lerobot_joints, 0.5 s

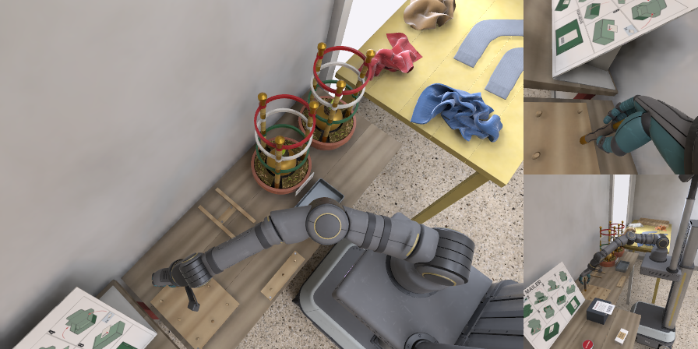R joints -19 81 60 53 -88 41 41, 525 450 87, 0 0 -100, 78 62 0, 21, tips 13 24 104, 20 58 105, 5 57 105. Torso joints 547. Base. Camera 255 350 1106, 27 -28 -92, -75 -66 -2
{"j1.pos": -18.8, "j2.pos": 80.8, "j3.pos": 60.0, "j4.pos": 53.2, "j5.pos": -88.1, "j6.pos": 41.2, "j7.pos": 41.1, "grip.pos": 26, "thumb_x.pos": 12.7, "thumb_y.pos": 23.8, "thumb_z.pos": 104.0, "index_x.pos": 19.5, "index_y.pos": 57.9, "index_z.pos": 105.2, "middle_x.pos": 5.1, "middle_y.pos": 56.8, "middle_z.pos": 105.0, "t1.pos": 547.2, "forward.pos": 0.0, "left.pos": 0.0, "turn_left.pos": 0.0}

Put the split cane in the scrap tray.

{"j1.pos": -18.8, "j2.pos": 81.0, "j3.pos": 59.7, "j4.pos": 53.2, "j5.pos": -88.3, "j6.pos": 40.9, "j7.pos": 41.4, "grip.pos": 16, "thumb_x.pos": 12.8, "thumb_y.pos": 26.7, "thumb_z.pos": 104.8, "index_x.pos": 19.8, "index_y.pos": 51.8, "index_z.pos": 105.1, "middle_x.pos": 5.3, "middle_y.pos": 50.8, "middle_z.pos": 105.5, "t1.pos": 547.2, "forward.pos": 0.2, "left.pos": 0.2, "turn_left.pos": 0.0}
